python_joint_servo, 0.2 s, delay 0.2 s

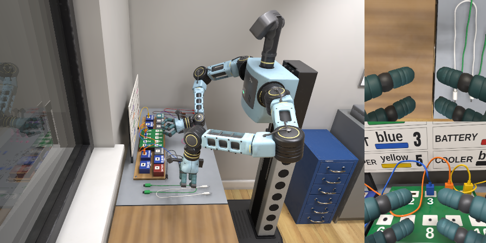R joints 68 34 -119 106 -27 -78 -147, 544 -105 103, 98 6 -21, 5 -100 -4, 23, tips 19 -20 109, 19 19 109, -19 20 109, -19 -20 109. L joints 71 81 -82 111 -100 75 -59, 439 380 136, 12 0 -99, 0 -100 0, 20, tips 19 18 109, 19 -18 109, -19 -18 109, -19 18 109. Torso joints 739. Base. Camera 524 1174 854, -7 -87 -48, -100 6 4
right.servo_j([1.180, 0.591, -2.074, 1.842, -0.472, -1.355, -2.569])
right.gripper.move(0.023)
right.move_thumb(0.019, -0.020, 0.109)
right.move_index(0.019, 0.019, 0.109)
right.move_middle(-0.019, 0.020, 0.109)
right.move_ring(-0.019, -0.020, 0.109)
left.servo_j([1.233, 1.422, -1.429, 1.938, -1.753, 1.307, -1.032])
left.gripper.move(0.020)
left.move_thumb(0.019, 0.018, 0.109)
left.move_index(0.019, -0.018, 0.109)
left.move_middle(-0.019, -0.018, 0.109)
left.move_ring(-0.019, 0.018, 0.109)
torso.move(0.739)
base.move(0.000, 0.000, 0.000)

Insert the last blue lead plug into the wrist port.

right.servo_j([1.363, 0.813, -2.058, 2.086, -0.091, -0.875, -2.617])
right.move_thumb(0.019, -0.019, 0.109)
right.move_index(0.019, 0.020, 0.110)
left.servo_j([1.233, 1.420, -1.429, 1.937, -1.754, 1.307, -1.032])
left.move_thumb(0.019, 0.018, 0.110)
